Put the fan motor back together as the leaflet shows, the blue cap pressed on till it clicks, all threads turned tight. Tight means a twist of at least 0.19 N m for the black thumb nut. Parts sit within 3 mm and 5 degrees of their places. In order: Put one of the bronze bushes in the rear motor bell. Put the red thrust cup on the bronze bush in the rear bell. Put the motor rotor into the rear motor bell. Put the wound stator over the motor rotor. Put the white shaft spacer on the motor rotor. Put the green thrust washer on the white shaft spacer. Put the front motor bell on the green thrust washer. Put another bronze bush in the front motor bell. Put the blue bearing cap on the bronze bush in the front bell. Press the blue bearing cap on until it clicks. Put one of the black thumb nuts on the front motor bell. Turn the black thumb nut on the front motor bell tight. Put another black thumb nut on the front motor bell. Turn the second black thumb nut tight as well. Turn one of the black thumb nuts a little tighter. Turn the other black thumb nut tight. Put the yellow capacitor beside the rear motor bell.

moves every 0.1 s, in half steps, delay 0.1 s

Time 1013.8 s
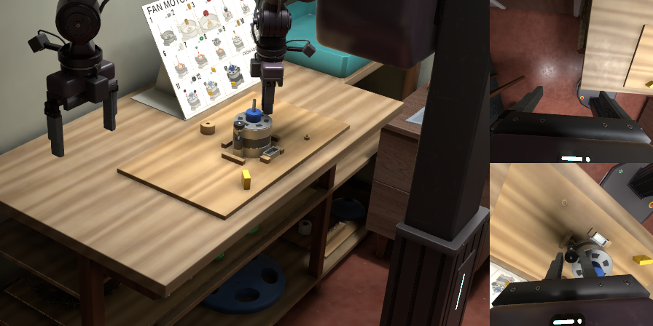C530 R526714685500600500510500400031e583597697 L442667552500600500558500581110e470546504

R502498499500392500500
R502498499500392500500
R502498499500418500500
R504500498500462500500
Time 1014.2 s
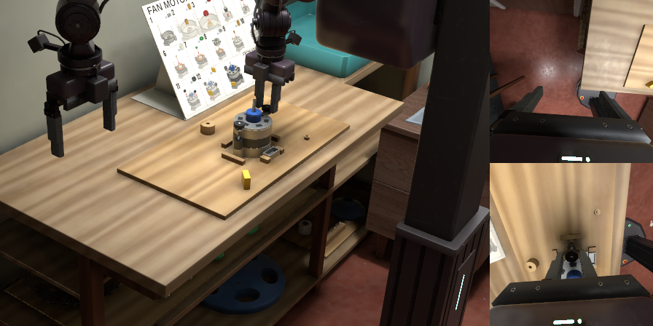C530 R526714685501600500584500446031e579593697 L442667552500600500558500581110e470546504

R502500499498490501500
hold
R503498501
R503498501500502500469
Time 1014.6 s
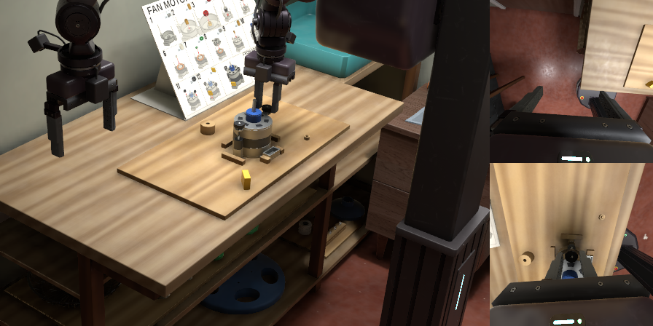C530 R526714685500600499589499455031e578592697 L442667552500600500558500581110e470546504

hold
hold
hold
hold
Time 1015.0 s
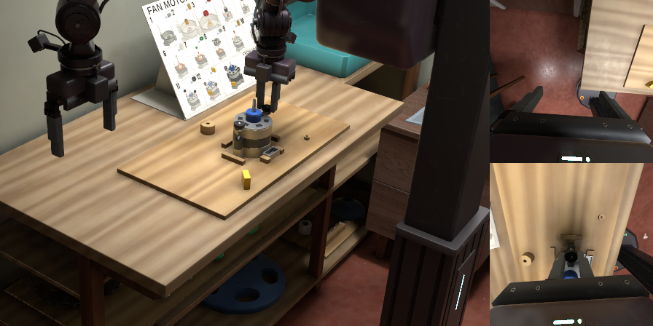C530 R526714685501600499589499454023e579592697 L442667552500600500558500581110e470546504

hold
R502500499501524502500
R502500499503568501500
R502498499502598499500
R502498499500608500500
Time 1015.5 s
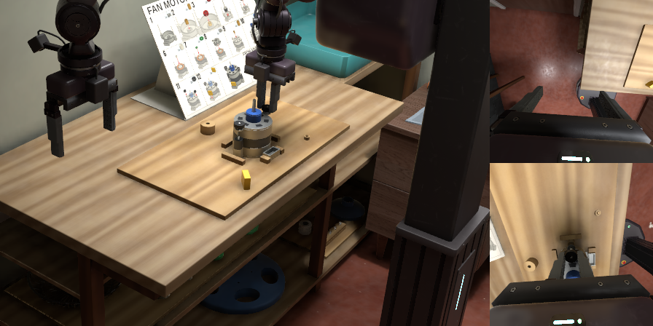C530 R526714685500600500581500442023e580593697 L442667552500600500558500581110e470546504

R502498499501608502500e513518499
R502498499501608502500
R502498499500608500500
R501498497500608500500
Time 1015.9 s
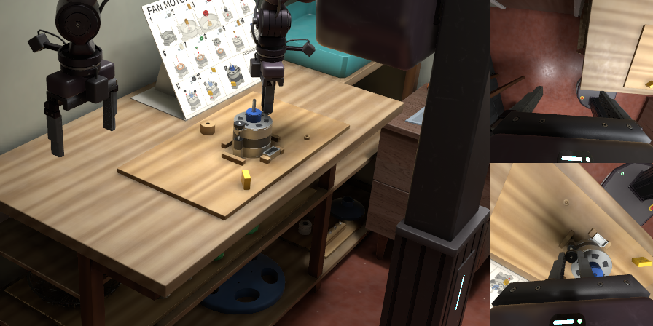C530 R526714685500600500513500401023e584598697 L442667552500600500558500581110e470546504

R501498497500608500500
R501498497500608500500
R501498497500608500500e506516495
R501498497500608500500
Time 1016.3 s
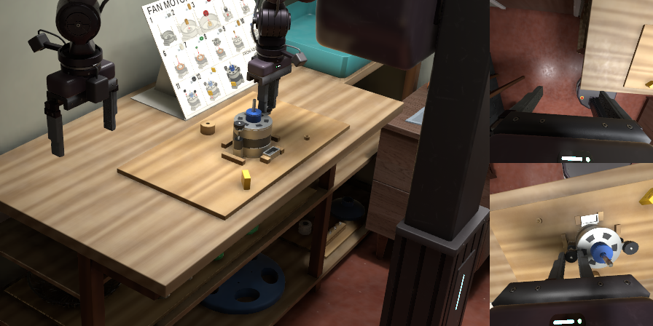C530 R526714685500600500428500431023e587603696 L442667553500600500558500581110e470546504

R501498497502608499500
R501498497502608499500
R501498497500608500500
R501498497500608500500e502516495
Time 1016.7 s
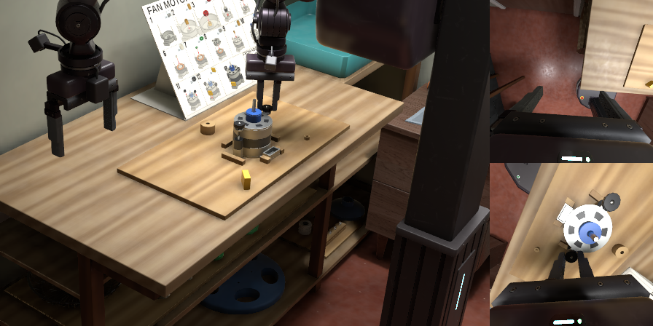C530 R526714685500600500400500507023e590606695 L442667552500600500558500581110e470546504

R501498497500608500500
R501498497500608500500
R501498497500608500500
R499498498500610500500
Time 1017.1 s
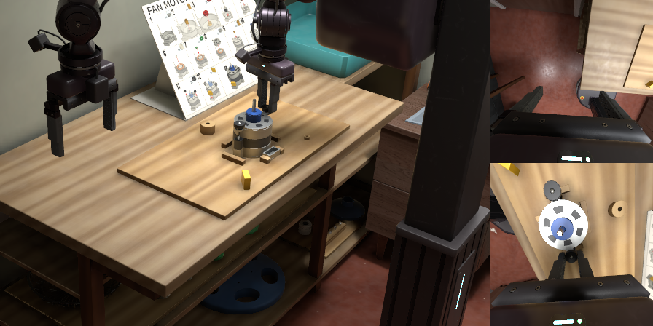C530 R527714685501600500430500571023e592610693 L442667552500600500558500581110e470546504

R499498498501610502500e501514493
R499498498501610502500
R502498499500610500500
R502498499500610500500
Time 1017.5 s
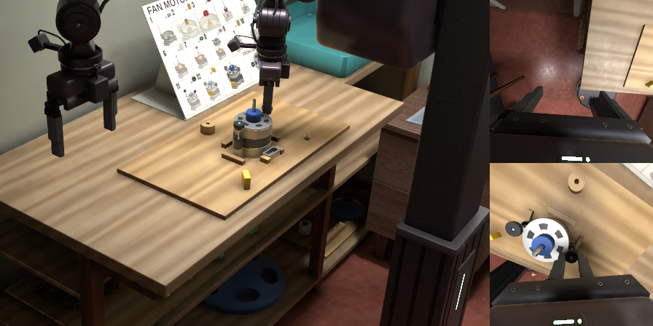C530 R526714685500600500515500599023e594614692 L442667552500600500558500581110e470546504

R502498499500610500500
R501500497500610500500
R503500497500610500500e500514491
R503500497500610500500
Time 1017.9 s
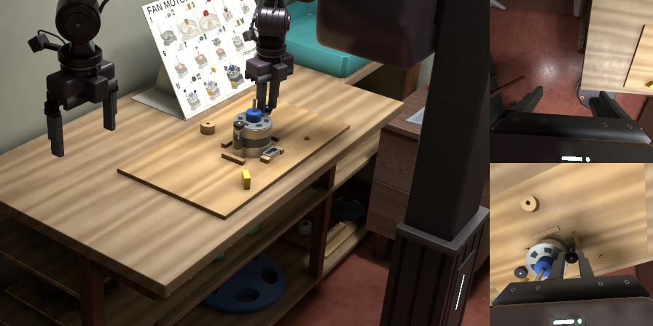C530 R526714685501600500583499555025e595618689 L442667552500600500558500581110e470546504

R501500497500584500500
R501500497501542502500
hold
hold
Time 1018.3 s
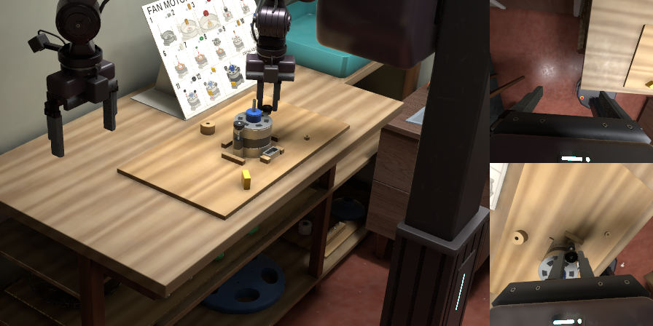C530 R527714685500600500600500500024e597620688 L442667552500600500558500581110e470546504

R500498500
hold
hold
hold
R500498500500500500512
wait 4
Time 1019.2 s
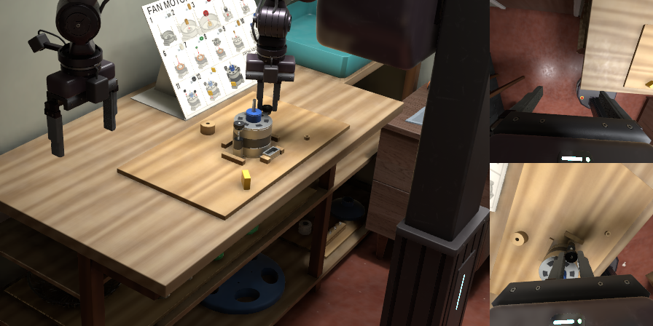C530 R527714685500600500600500499024e597620688 L442667552500600500558500581110e470546504

hold
R502494499500496500500
R502484499500490500500
R494474501500474500500
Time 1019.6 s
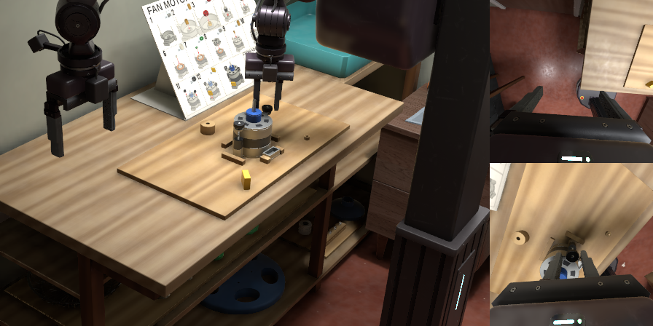C530 R526713685500600500600500500036e596620688 L442667552500600500558500581110e470546504

R483470501500452500500
R474474501500430500500
R468484501500412500500
R463492501500404500500
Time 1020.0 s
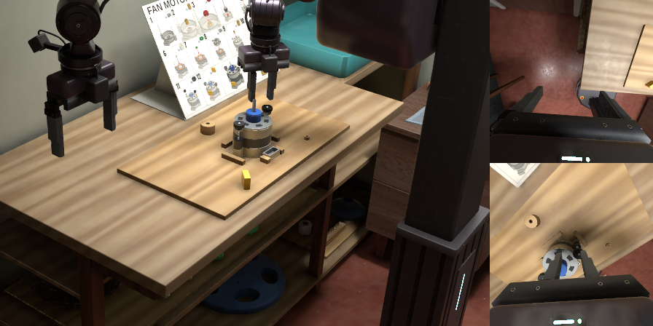C530 R521708685500600500590500543036e593618689 L442667552500600500558500581110e470546504

R461496502500400500500e449484503
R459496501500398500500
R457496502500398500500
R458498499500398500500
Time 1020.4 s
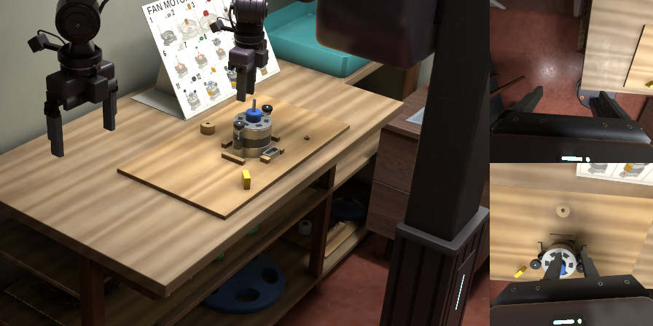C530 R512707686500600500535500594036e583615690 L442667552500600500558500581110e470546504

R463498495500398500500
R471496489500398500500
R481496482500398500500
R491498475501398502500e474480501
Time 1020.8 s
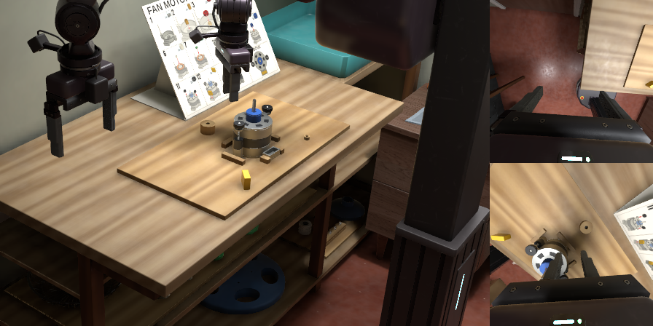C530 R504707684501600500458500591036e574612689 L442667552500600500558500581110e470546504

R501498469498398501500
R508498464500398500500
R514498459500398500500
R519498459500398500500
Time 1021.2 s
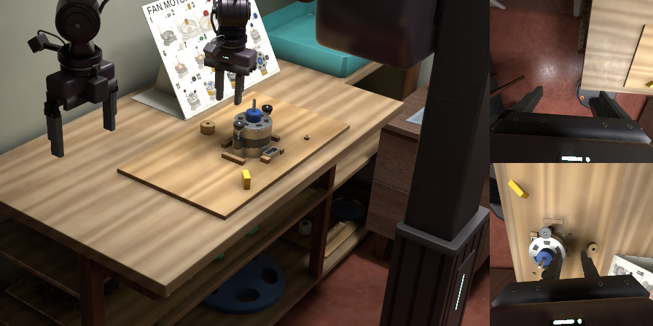C530 R504707677501600500406500535036e570608690 L442667552500600500558500581110e470546504

R519498459498400501500
R520500461498400501500
R518502466500402500500
R515506469500408500500e485484500
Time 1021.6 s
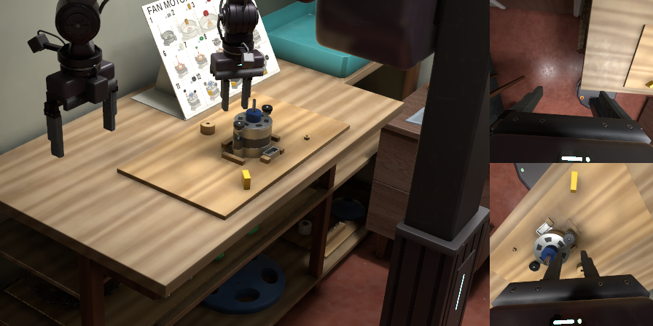C530 R508707668501600500409500459036e570605691 L442667552500600500558500581110e470546504

R512510473498418501500e484486498
R511512480500436500500
R508512488500458500500
R506508493500478500500
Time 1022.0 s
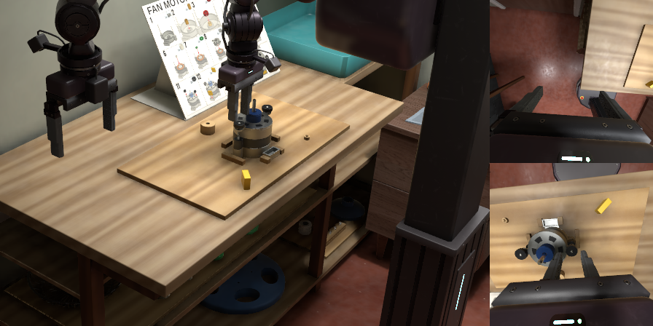C530 R509709663501600500442500419036e568602691 L442667552500600500558500581110e470546504

R505504498500492500500
hold
hold
hold
hold
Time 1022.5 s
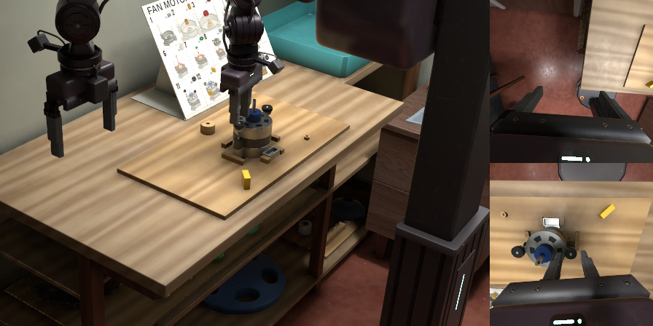C530 R510710662501600500450500413036e567603690 L442667552500600500558500581110e470546504

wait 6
R503508503
R504514505
R503516503
R503514501
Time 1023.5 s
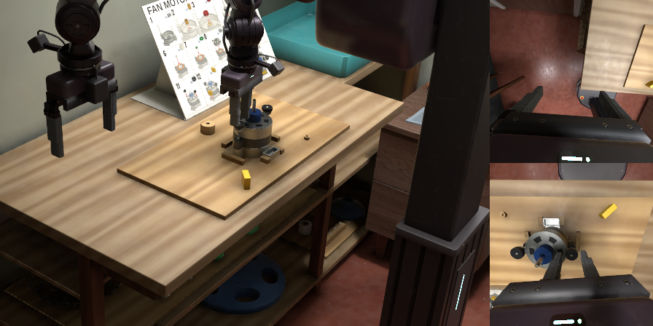C530 R510712663501600500450501413036e567603690 L442667552500600500558500581110e470546504

hold
hold
hold
R503500501501500502464
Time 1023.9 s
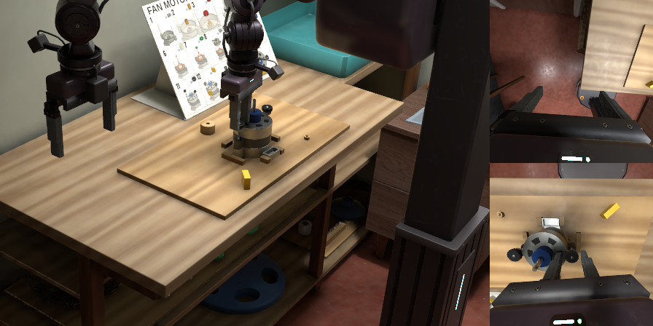C530 R510714663501600500450500413036e567604690 L442667552500600500558500581110e470546504

hold
hold
hold
hold
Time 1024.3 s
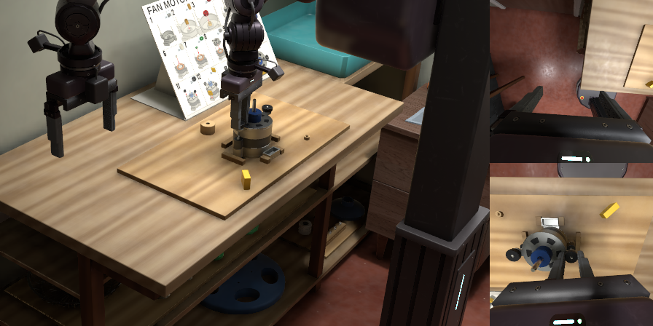C530 R510714663500600500450500413023e567604690 L442667552500600500558500581110e470546504

hold
R503498503500524500500
R503498503500570500500
R503498503500602500500
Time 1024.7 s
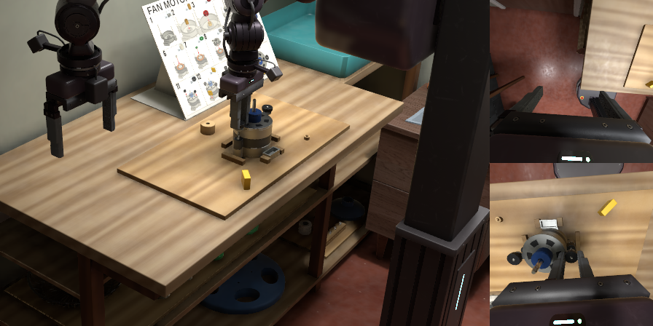C530 R510714663500600500438500421023e568605690 L442667552500600500558500581110e470546504

R504498500500610500500
R504498500500610500500
R505498502500610500500e510520493
R505498502500610500500
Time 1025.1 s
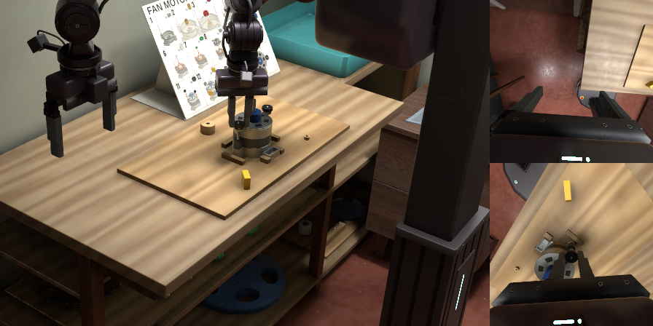C530 R510714663500600500400500493023e571611689 L442667552500600500558500581110e470546504

R505498502500610500500
R504498500500612500500
R506498499500612500500
R506498499500612500500e507520490
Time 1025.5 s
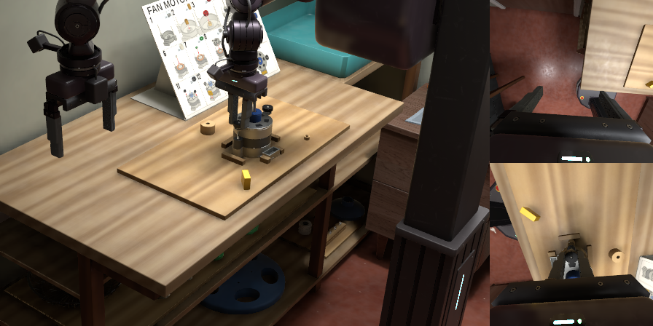C530 R510714663500600500428500570024e574616687 L442667552500600500558500581110e470546504

R504498498500612500500
R503498497500610500500
R501498497500610500500
R500498500498612501500
